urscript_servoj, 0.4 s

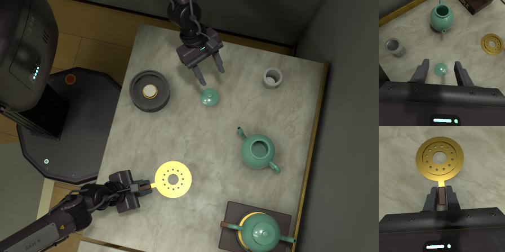R joints 39 77 -87 119 -9 -25 -109, 420 -221 17, 52 30 -80, 49 -87 0, 18. L joints 42 45 -39 112 -71 -28 -94, 538 111 194, 46 -41 -79, -67 -75 0, 52. Torso joints 765. Base. Camera 559 -279 1393, -4 19 -98, 97 22 1
servoj([0.6816, 1.3466, -1.5262, 2.0841, -0.1488, -0.4281, -1.9014]) # right
rq_move(213) # right
servoj([0.7354, 0.7938, -0.6784, 1.9583, -1.2465, -0.4972, -1.6459]) # left
rq_move(136) # left
set_torso([0.765])
set_base([0.000, 0.000, 0.0000])

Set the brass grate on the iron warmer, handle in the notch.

servoj([0.6922, 1.3566, -1.5180, 2.0987, -0.1737, -0.4249, -1.8961]) # right
rq_move(237) # right
set_base([0.000, 0.000, 0.0002])
